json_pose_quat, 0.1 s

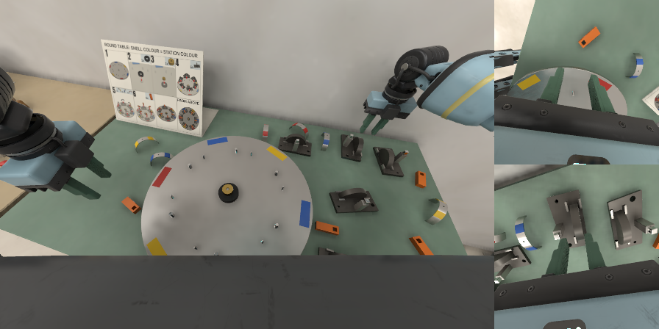R 612 -420 922, 0 -1 -100, -30 -96 1, 26. L 353 313 1008, 1 1 -100, 100 4 1, 40. Base. Head 0 54. Camera 183 0 1311, 59 0 -81, 0 -100 0
{"right": {"position": [0.612, -0.420, 0.922], "rotation": [0.005, 0.989, -0.149, 0.002], "gripper": 0.026}, "left": {"position": [0.353, 0.313, 1.008], "rotation": [0.000, 0.693, 0.721, 0.004], "gripper": 0.040}, "base": [0.000, 0.000, 0.000], "head": [-0.002, 0.944]}

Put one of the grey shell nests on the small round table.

{"right": {"position": [0.612, -0.421, 0.917]}}
